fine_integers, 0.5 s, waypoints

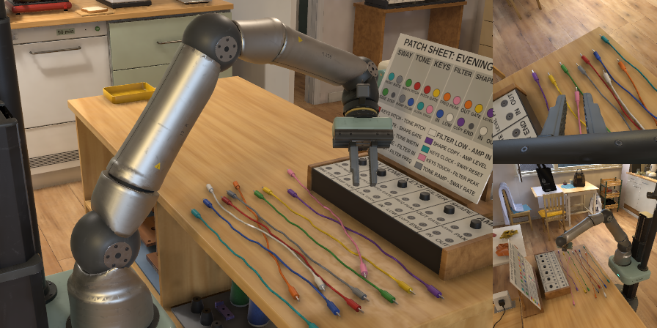R 519 -92 165, -36 -61 -71, -86 51 0, 21. Base. Camera -234 -982 677, 45 80 -39, 87 -49 0
51863,-9154,16548,11930,-20983,4984,2127,0,0,0

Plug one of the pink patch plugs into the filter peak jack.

51861,-9175,5556,11934,-20983,4983,2127,4,-1,1
